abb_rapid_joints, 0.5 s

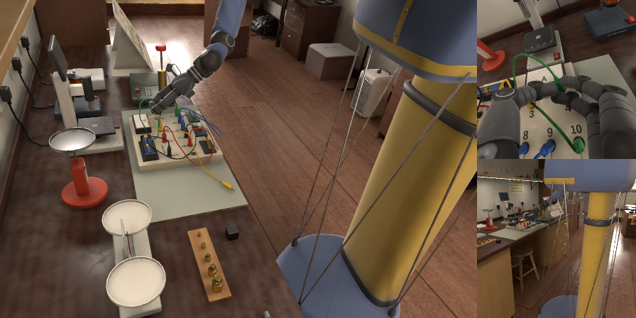R joints 65 62 -122 109 23 -36 -166, 724 -355 839, 77 17 -61, -4 -95 -31, 0, tips 0 -9 158, 15 15 161, -15 1 158. Torso joints 891. Base. Camera 733 730 1431, -24 -77 -59, -97 23 9
MoveAbsJ [64.8,62.2,-122.5,109.3,22.6,-35.8,-166.4], vmax, fine, tool0;
g_MoveTo 0.0;
Set_thumb [0.0,-9.1,158.4];
Set_index [15.2,15.1,160.8];
Set_middle [-15.2,1.3,157.7];
Set_torso [891.3];
Set_base [0.0,0.0,0.0];

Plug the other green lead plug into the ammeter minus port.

MoveAbsJ [62.5,61.5,-122.7,107.8,28.7,-33.9,-169.0], vmax, fine, tool0;
Set_thumb [0.0,1.2,152.0];
Set_index [15.2,2.5,154.3];
Set_middle [-15.2,-3.0,154.9];
